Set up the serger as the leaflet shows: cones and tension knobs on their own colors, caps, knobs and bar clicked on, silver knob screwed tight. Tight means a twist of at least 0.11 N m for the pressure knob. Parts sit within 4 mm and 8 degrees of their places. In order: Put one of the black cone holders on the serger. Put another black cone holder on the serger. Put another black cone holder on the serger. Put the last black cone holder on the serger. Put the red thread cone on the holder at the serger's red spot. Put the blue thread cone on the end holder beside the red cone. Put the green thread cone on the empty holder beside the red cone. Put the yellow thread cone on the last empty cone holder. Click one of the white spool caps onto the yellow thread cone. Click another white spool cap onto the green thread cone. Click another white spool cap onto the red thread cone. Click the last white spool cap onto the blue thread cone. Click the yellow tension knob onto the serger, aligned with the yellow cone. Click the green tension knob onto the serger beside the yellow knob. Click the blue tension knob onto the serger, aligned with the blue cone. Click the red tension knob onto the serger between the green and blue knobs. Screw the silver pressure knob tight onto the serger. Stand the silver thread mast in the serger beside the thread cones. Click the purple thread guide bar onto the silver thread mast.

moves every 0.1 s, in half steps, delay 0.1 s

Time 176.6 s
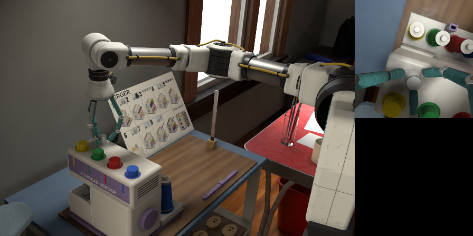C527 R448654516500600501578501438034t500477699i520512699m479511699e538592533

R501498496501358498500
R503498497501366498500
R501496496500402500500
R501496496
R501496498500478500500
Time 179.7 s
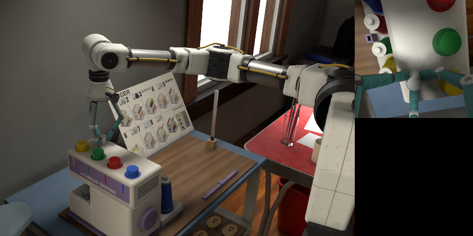C527 R448655516500600502400500499018t500485698i514508699m486508699e538595533

R500492496499644502500e496506494
R500492496501644503500e498506495
R501492496501644503500e497504497
R501492498501644503500e497506497
R501492498501644503500
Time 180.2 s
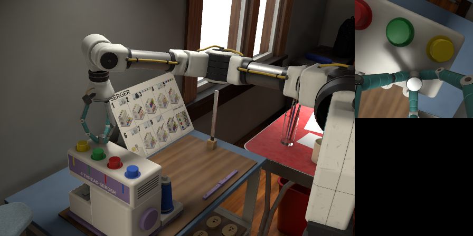C527 R448655516500600501445499584018t500485698i514508699m486508699e538597532

R501492498499644502500
R501492498501644503500m536480481
R501492498501644503500e498508495
R501492498501644503500
R503492499501620503500
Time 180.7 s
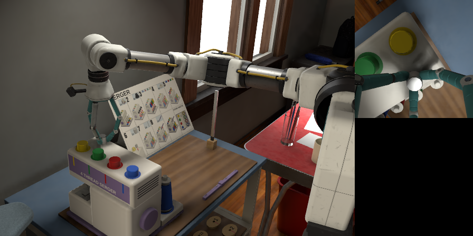C527 R448655516500600501540499591018t500485698i514508699m486508699e537600532

R503492499499578502500
hold
hold
R503492497502504501500
hold
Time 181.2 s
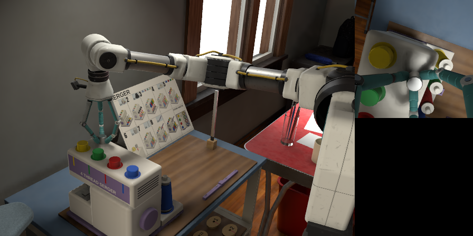C527 R448655516500600501576499566018t500485698i514508699m486508699e537601531

Rm537481481
hold
Rt500520493i471486487m528485488
R503492497500496500500t500507498i490495497m510495497
R503492497500490500500t500499500i501500500m499500500
R503492497500474500500t500499500i501501500
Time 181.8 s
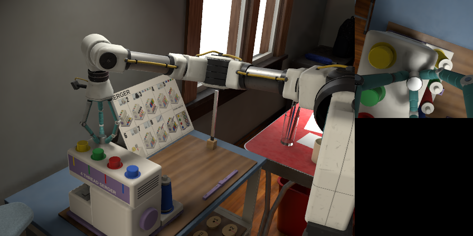C527 R448655516500600501575499567021t500484699i515509699m485508699e537601531

R503494497500454500500t500499499i501501499m499501499
R501496496500420500500t500499499i501501499m499501499
R501498496501392498500t500498500i503502500m498502500e500490500
R501500496501370498500t500498500
R501498496501362498500
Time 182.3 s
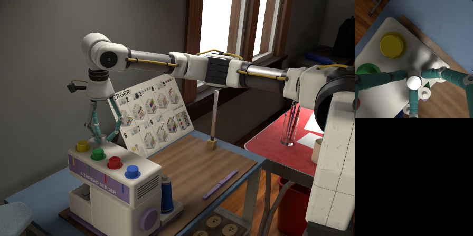C527 R448654516500600502529499596028t500480698i518511699m482510699e538599532

R501498496501358498500t500498500m498501500e501488503
R501498498501358498500t500498501i501500500
R501498498501358498500t500498501
R501498496499358497500t500498501i501500500m499501500e501484503
R501498496499358497500
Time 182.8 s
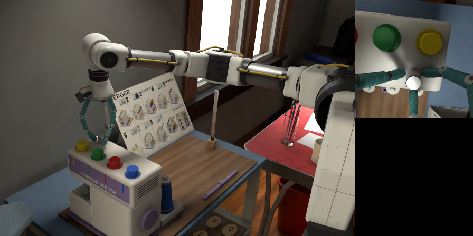C527 R448654516500600502436499577032t500477699i520511699m480511699e538597532

R501496496501358498500
R501496496501358498500
R501496496501358498500
R501498496501358498500e500492500
R501498496501358498500
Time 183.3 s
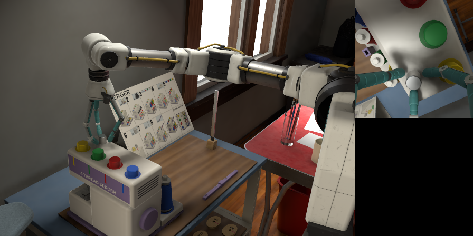C527 R448654516500600501401500490033t500477699i520511699m480512699e538595533

R501498496501358498500
R501498496501358498500
R501498496501358498500e498492499
R501498498501358498500
R503496497501358498500
